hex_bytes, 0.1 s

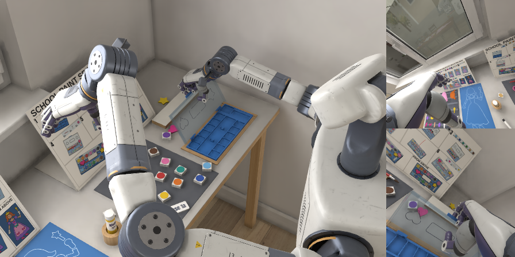R -9 1209 1410, 0 100 0, -85 0 53, 19, tips 17 24 106, 17 71 108, 6 44 74, -10 40 66, -21 39 60. L -251 792 828, 0 100 0, 98 0 -21, 96, tips 15 12 123, 21 -106 124, 4 -106 125, -13 -107 122, -28 -104 102. Base. Camera 1310, -1 69 72, 100 1 0

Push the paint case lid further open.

7FD77C7CE800800800CE3800800800800800800800800800800800800800800800800800800800800800000800800800800800800800800800800800800800800800800800800
